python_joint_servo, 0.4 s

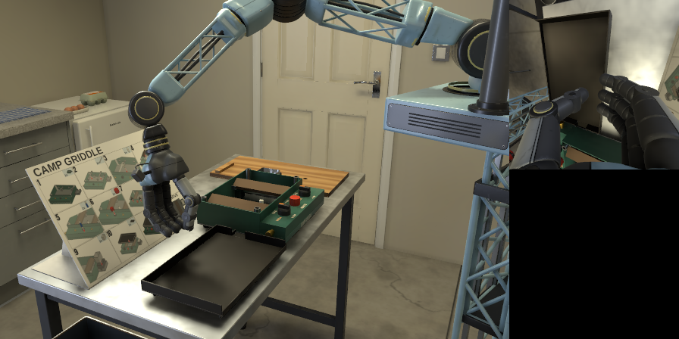R joints -34 71 37 72 -21 60 48, 434 655 115, -38 -3 -93, 88 31 -37, 16, tips 0 -22 175, 30 17 177, 0 17 177, -30 17 177. Torso joints 701. Base. Camera -452 1228 611, 70 -64 -33, -68 -74 -1
arm.servo_j([-0.592, 1.234, 0.645, 1.261, -0.368, 1.043, 0.835])
arm.gripper.move(0.016)
arm.move_thumb(0.000, -0.022, 0.175)
arm.move_index(0.030, 0.017, 0.177)
arm.move_middle(0.000, 0.017, 0.177)
arm.move_ring(-0.030, 0.017, 0.177)
torso.move(0.701)
base.move(0.000, 0.000, 0.000)

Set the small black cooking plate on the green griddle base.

arm.servo_j([-0.670, 1.331, 0.593, 1.145, -0.421, 1.104, 0.850])
arm.move_thumb(0.000, -0.023, 0.175)
arm.move_index(0.030, 0.018, 0.177)
arm.move_ring(-0.030, 0.018, 0.177)
